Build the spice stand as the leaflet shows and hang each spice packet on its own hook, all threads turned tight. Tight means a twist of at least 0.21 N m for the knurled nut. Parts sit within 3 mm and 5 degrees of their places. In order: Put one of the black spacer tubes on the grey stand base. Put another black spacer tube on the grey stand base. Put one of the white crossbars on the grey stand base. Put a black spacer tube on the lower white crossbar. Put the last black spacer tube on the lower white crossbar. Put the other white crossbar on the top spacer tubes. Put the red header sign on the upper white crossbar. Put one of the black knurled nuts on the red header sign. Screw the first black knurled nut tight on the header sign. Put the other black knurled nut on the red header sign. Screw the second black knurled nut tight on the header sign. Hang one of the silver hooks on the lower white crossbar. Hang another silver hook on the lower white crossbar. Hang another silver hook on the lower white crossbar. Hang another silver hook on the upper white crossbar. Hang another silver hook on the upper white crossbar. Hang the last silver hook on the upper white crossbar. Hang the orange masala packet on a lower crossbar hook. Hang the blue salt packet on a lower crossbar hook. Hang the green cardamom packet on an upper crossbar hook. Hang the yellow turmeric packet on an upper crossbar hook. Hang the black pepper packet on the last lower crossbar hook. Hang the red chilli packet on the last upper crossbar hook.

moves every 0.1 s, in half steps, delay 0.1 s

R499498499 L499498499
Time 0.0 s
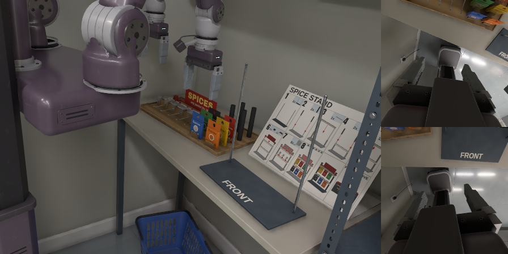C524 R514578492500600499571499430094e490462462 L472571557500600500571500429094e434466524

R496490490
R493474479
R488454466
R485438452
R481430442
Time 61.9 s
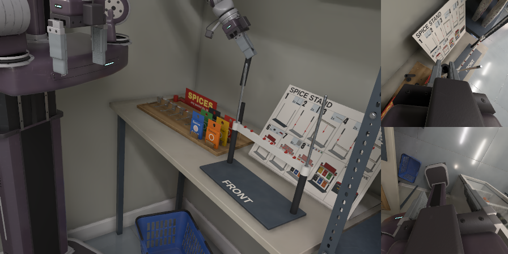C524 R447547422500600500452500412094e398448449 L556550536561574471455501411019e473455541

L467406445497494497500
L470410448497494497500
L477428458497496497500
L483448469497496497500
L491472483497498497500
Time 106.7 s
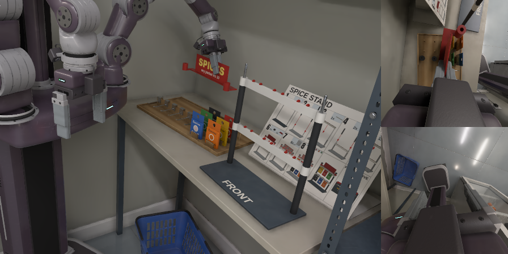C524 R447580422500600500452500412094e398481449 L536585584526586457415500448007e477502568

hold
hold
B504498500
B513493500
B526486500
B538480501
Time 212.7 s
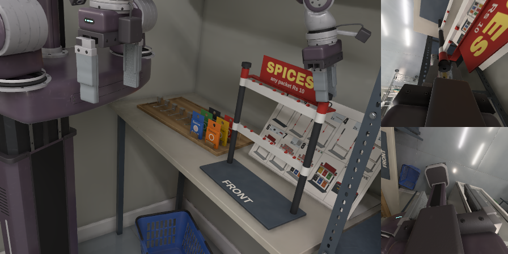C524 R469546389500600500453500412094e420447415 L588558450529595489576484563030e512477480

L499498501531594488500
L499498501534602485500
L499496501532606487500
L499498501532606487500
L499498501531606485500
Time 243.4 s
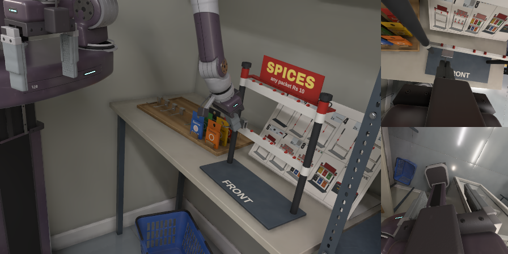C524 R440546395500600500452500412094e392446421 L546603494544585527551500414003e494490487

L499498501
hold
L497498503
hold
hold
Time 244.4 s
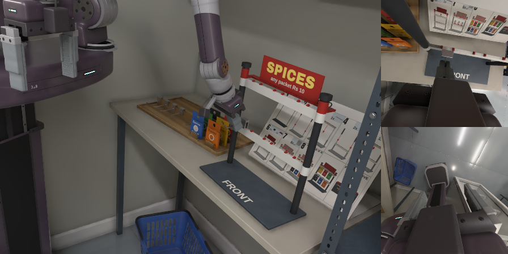C524 R440546395500600500452500412094e392446421 L550603496547584528551500414003e495492488

L514512508501502496500
L506510506
L503506503501500499500
L500508500
L499514499
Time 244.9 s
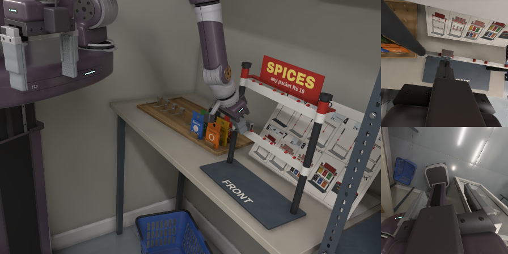C524 R440546395500600500452500412094e392446421 L552606498549582529551500414003e497496488

L497522500
L497522500
L496514501
hold
hold
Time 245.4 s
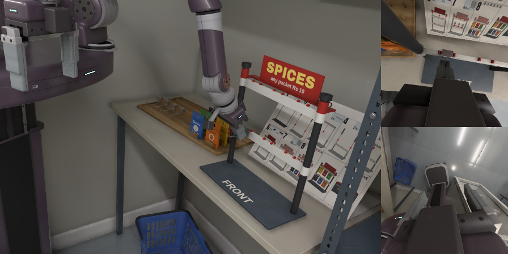C524 R440546395500600500452500412094e392446421 L552611498549582529551500414003e498500488

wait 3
L496498499
L497496497
hold
hold
L496498499
hold
L496498499500500500519
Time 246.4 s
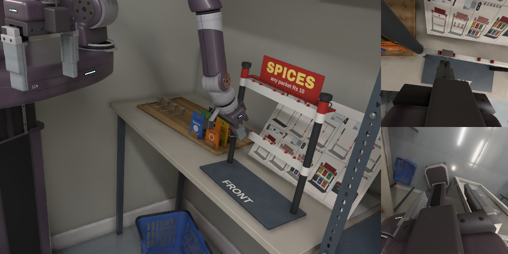C524 R440546395500600500452500412094e392446421 L552611498549582529551500414003e498500488

hold
hold
hold
hold
hold
hold
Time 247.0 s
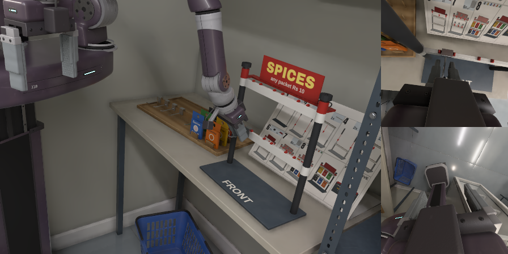C524 R440546395500600500452500412094e392446421 L552611497549582529551500414022e498500488

L484478493
L473460488
L469458489
L469466498
L466480520500498500500
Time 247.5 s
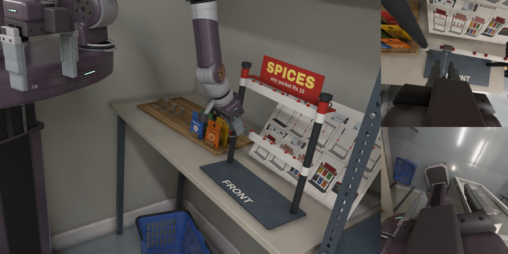C524 R440546395500600500452500412094e392446421 L546603495549582529551500414022e493492486

L462494544500496500500
L454506570500496500500
L446514587500494503500
Re500502500 L442520594500494503500e482510561
L443522593500494503500e485514564
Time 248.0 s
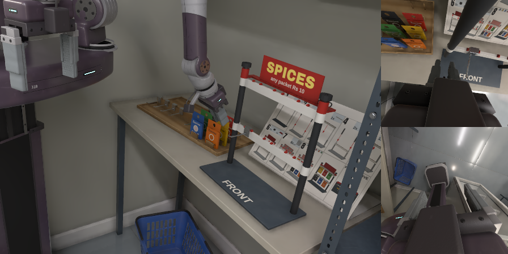C524 R440546395500600500452500412094e392446421 L534606514547583531554500416022e489491499

Re499502501 L445524591501494504500e487516565
L448526591
L448526591501496501500
L446528593500496503500
L448526591500496503500
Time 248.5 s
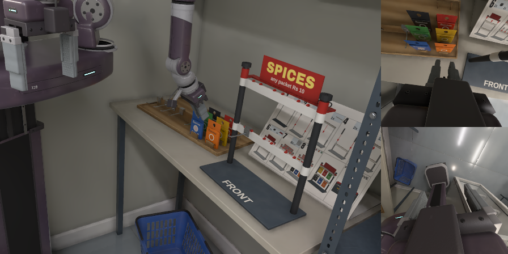C524 R440546395500600500452500412094e392447421 L520613540543584532557502418022e485496518

L446526590500494500500
L448526591500494500500
L450526591500494500500
L453526594
L456526597501496499500
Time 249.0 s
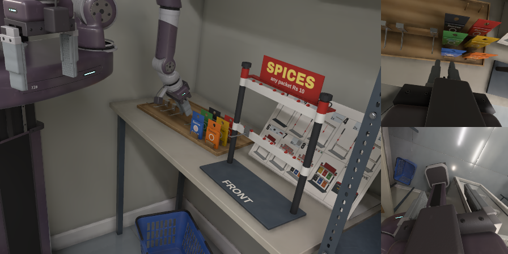C524 R440546395500600500452500412094e392447421 L506621565542585533561501420022e476503540

L462526597500494497500
L467526599500494497500
L470528599
L472528598501496499500
L477522578501496499500
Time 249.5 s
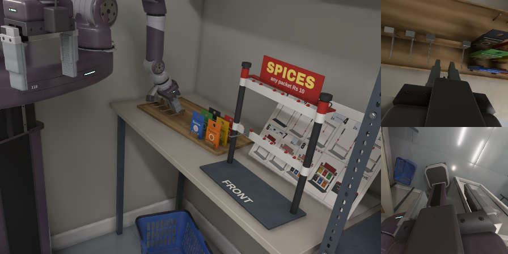C524 R440546395500600500452500412094e392447421 L497629591542584534563500423022e465513559

L484514557
L493504530
L499500510
hold
L500498497500498500500
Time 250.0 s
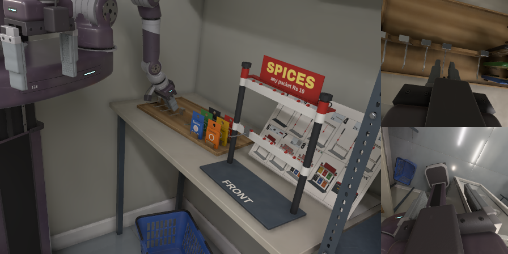C524 R440546395500600500452500412094e392447421 L495631599542584535564500423022e462516563

hold
L500500500
L506508506
L513518510503500500500
L517530511503498500500
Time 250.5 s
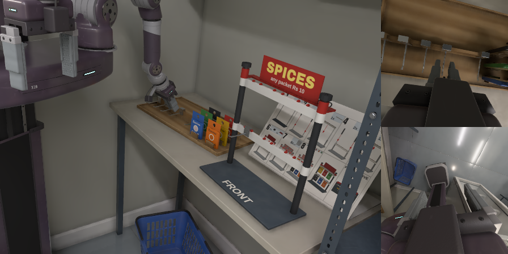C524 R440546395500600500452500412094e392447421 L496633601542584536565500424022e463519563

L519536512
L516530513
L511522508
L504510504
L500502500
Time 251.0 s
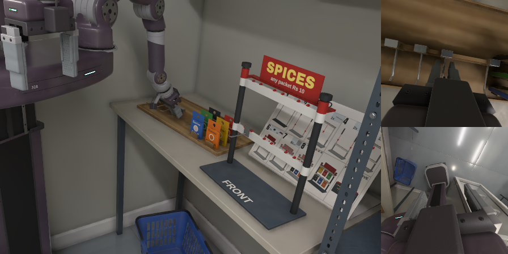C524 R440546395500600500452500412094e392447421 L500641604541584536565500424022e466527564

hold
L499498499500500500478
hold
hold
hold
hold
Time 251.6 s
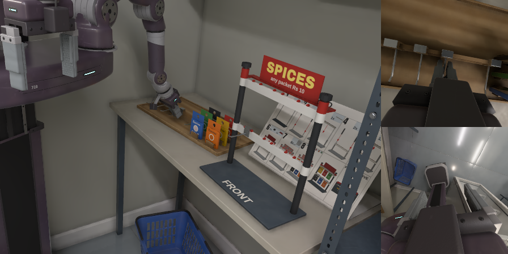C524 R440546395500600500452500412094e392447421 L500641604541584536565500424003e466527564

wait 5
L501496499
hold
hold
L501498499
hold
L501494499
L500476500
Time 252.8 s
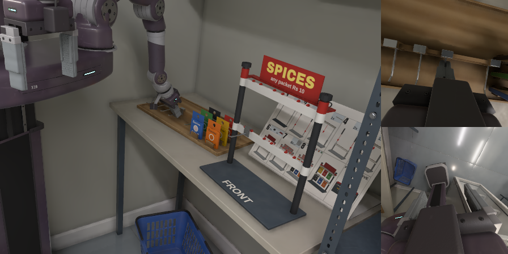C524 R440546395500600500452500412094e392447421 L500641603541584536565500424003e466527564

L500454500
L501440496
L503436489
L509440467500500503500
L518444442501500504500
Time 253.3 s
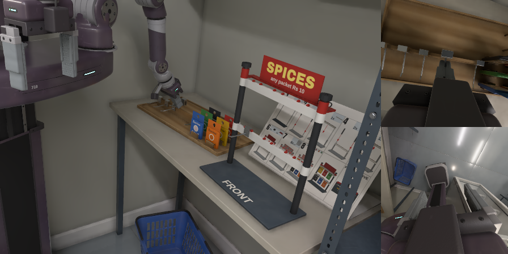C524 R440546395500600500452500412094e392447421 L501626601541584537565501424003e466513560

L524448420501502504500
L528454408499504504500
L531460399499504504500
L532464398499504504500
L532468398499504504500
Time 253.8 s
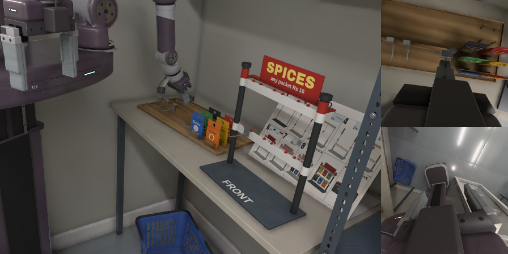C524 R440546395500600500452500412094e392447421 L510614577538585536564504423003e474499543

L534472399497504503500
L535474398497504503500
L535476398
L534478396499504501500
L535478395499506501500
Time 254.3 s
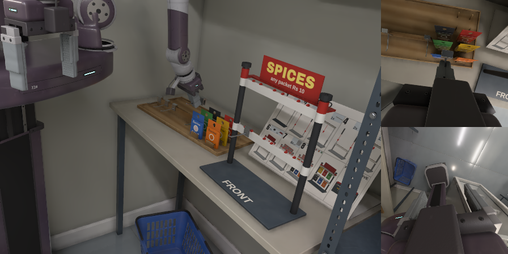C524 R440546395500600500452500412094e392447421 L519608550537586534562505421003e482491524

L535478395
L534480396500506500500
L534480396500506500500
L537480396499506499500
L540482396499506499500
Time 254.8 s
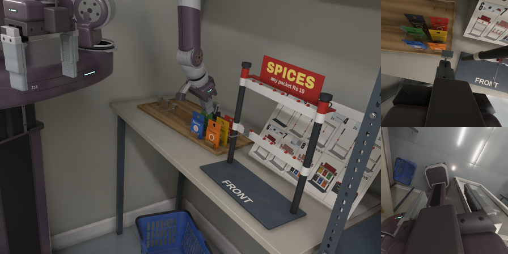C524 R440546395500600500452500412094e392447421 L530602519539586533558505418003e488487503

L542484399499506499500
L548488402499506499500
L554492402497506497500
L557496404
L561498409497504497500
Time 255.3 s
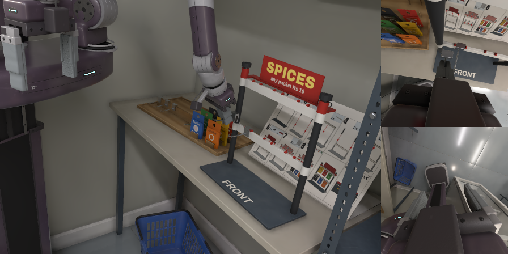C524 R440546395500600500452500412094e392447421 L543600495541586531555503416003e493487486

L565504413497506497500
L567508417497506497500
L554510433497504497500
L539508454497504497500
L519504477
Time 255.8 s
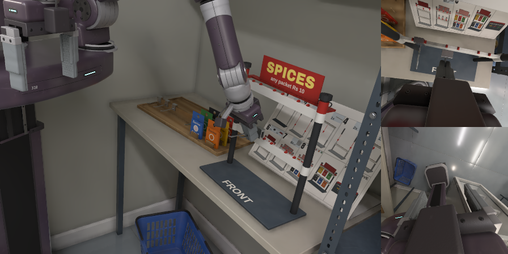C524 R440546395500600500452500412094e392447421 L558602476544586528552501414003e498495476

hold
L500496500
hold
hold
hold
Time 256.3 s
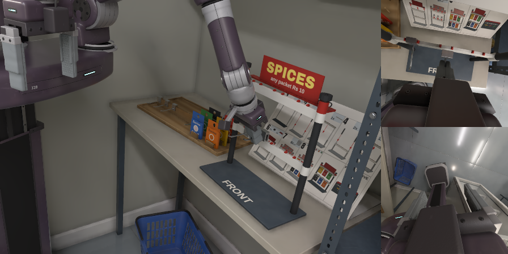C524 R440546395500600500452500412094e392447421 L559602475544586527551500414003e498496475

hold
hold
L497498503
hold
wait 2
L513502510501500496500
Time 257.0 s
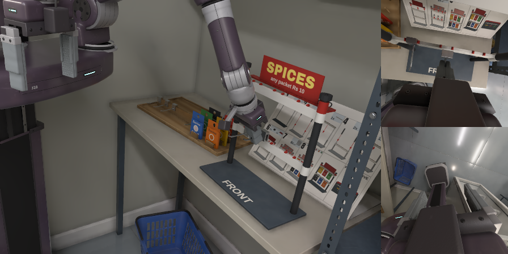C524 R440546395500600500452500412094e392447421 L559603475544586527551500414003e498496476

L526506519504500490500
L523510517
L511512508501500496500
L503510506
L500506503
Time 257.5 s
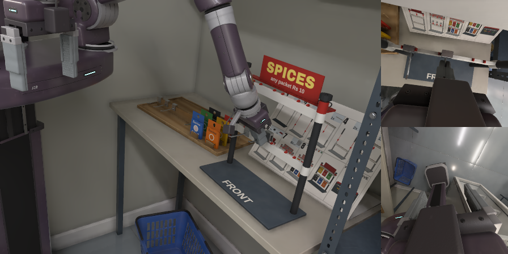C524 R440546395500600500452500412094e392447421 L564605478548583529551500414003e500500477

L499508501
L497512500
L497518500
L497522500
L497514500
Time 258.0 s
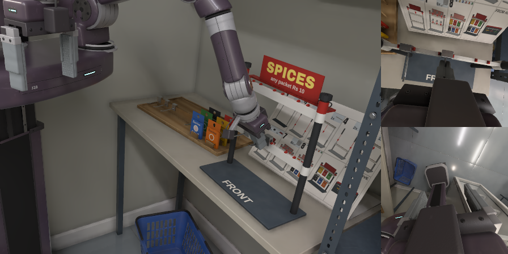C524 R440546395500600500452500412094e392447421 L564609478548583529551500414003e501504476

hold
hold
L496500501500500500519
hold
hold
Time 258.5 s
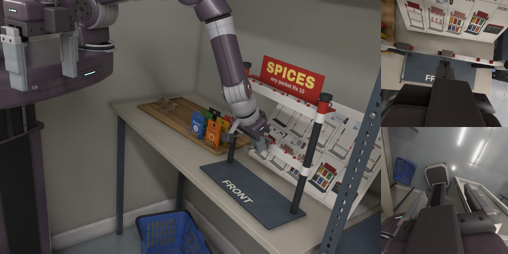C524 R440546395500600500452500412094e392447421 L564611478548583528551500414022e502505476

L497498500
hold
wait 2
L487480493
L474460486
L467456491
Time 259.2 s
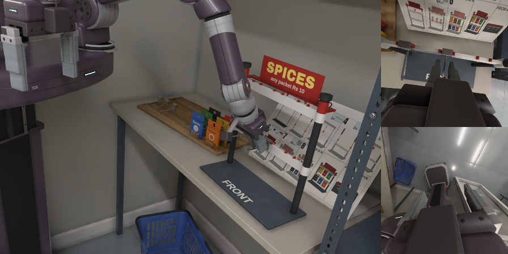C524 R441546395500600500452500412094e392447421 L561607477549583528551499414022e499501475

L467462502501498499500
L465472527503496494500
L457482553504496493500
L450492577503496494500
L445500591503494494500
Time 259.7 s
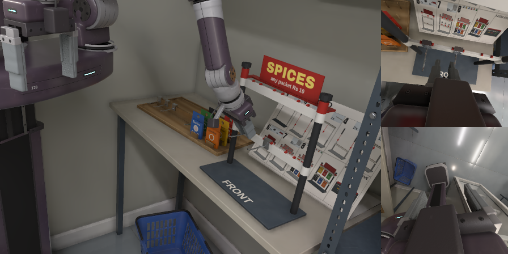C524 R440546395500600500452500412094e392447421 L551601486551580531553499415022e494492480

L443508596501492496500
Re501500501 L445512597501492496500e485504555
L449520595501494496500
L449526595500494494500
L450532594500496494500
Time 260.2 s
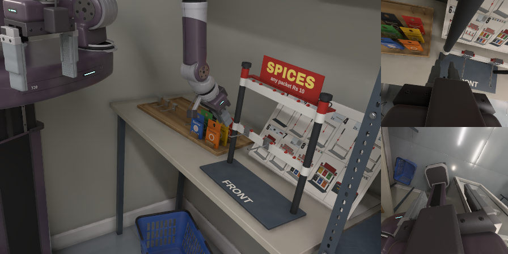C524 R440546395500600500452500412094e392447421 L537606513553577535558497419022e491494495

L452534593500496494500
L450534588497498494500
L448534588496498493500
L446534587496498490500
L443534584496496490500
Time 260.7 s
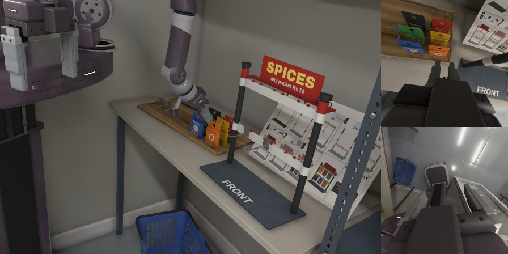C524 R440546395500600500452500412094e392447421 L524615537557575534560491420022e489503517

L442532583494496489500
L445530583494496486500
L447532586493494485500
L455534587493492485500
L472536590493494485500
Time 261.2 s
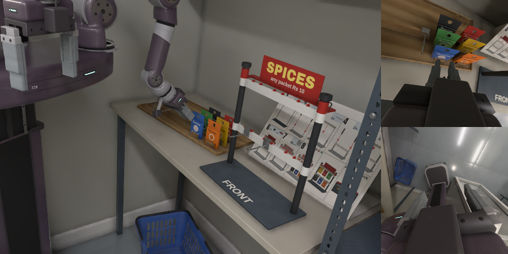C524 R440546395500600500452500412094e392447421 L510625561564569532561478424022e475516546

L486538586493496485500
L500534569494496489500
L509524548497498492500
L507512524
hold
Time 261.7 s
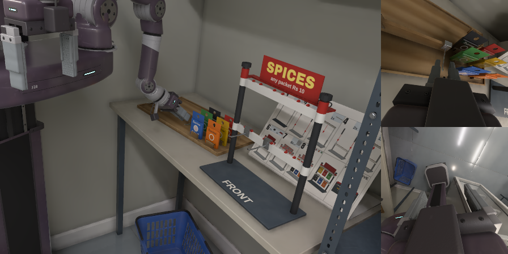C524 R440546395500600500452500412094e392447421 L509633578570564530560469427022e467527558

hold
hold
hold
L500498500
L501498499
L503498497
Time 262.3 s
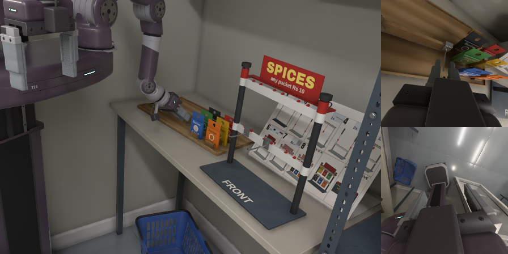C524 R440546395500600500452500412094e392447421 L509633578570564531561469427022e467527558

hold
hold
hold
L509504503
L519514510
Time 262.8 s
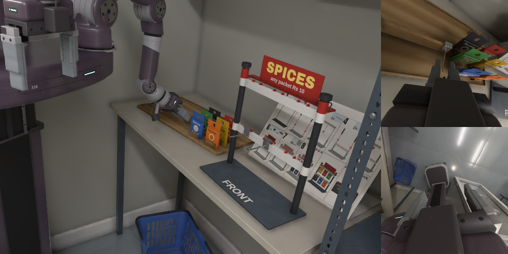C524 R440546395500600500452500412094e392447421 L510634578570564531561469427022e468528558

L527522512
L530526512
L527524510
L518516507501502501500
L510506504
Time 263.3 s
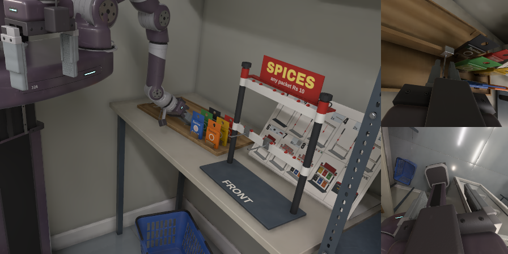C524 R440546395500600500452500412094e392447421 L518640582570565530560469426022e472535557

L503500500500500500500
L499498499
L499498499500500500478
L499498499
hold
